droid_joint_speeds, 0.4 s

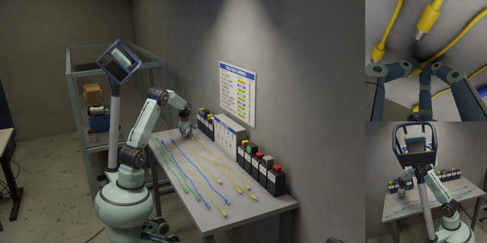R joints -31 26 90 6 44 -151, 463 328 15, 7 24 -97, -100 6 -6, 5, tips 0 -21 145, 3 1 145, -7 2 146. Torso joints 149. Base. Camera -449 -1506 937, 41 84 -37, 88 -46 -7

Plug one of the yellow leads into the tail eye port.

[-0.07, -0.13, -0.09, -0.04, 0.18, 0.26, 0.85, 0.000, -0.023, 0.016, 0.020, 0.012, 0.033, -0.021, 0.011, 0.034, 0.000, 0.000, 0.000, 0.000]
